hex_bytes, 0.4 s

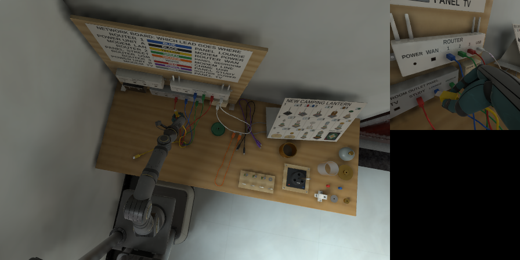R -81 1167 309, -24 73 64, 92 -4 40, 4, tips 14 27 104, 13 51 105, 6 38 53. Base. Camera 1356, 1 98 19, 100 -1 0

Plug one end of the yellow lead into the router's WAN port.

7A18537425C789AA84FFF7F67B68187EF852823800800800800800800
